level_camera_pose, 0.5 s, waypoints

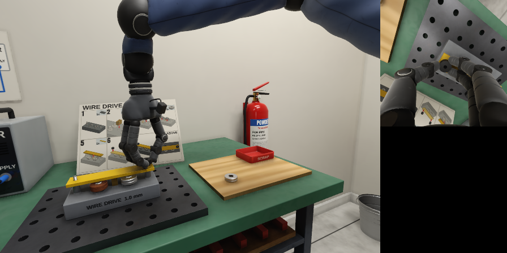R -130 171 486, 0 100 -1, -66 -1 -75, 17, tips 0 -19 175, 15 20 177, -15 20 177. Base. Camera 266, -1 18 98, 100 6 0
R468543371500600499434499425017t500500500i500500500m500500500 B500500500

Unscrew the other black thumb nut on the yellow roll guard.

R467542371500600500525500403002t500528485i500476490m500476490
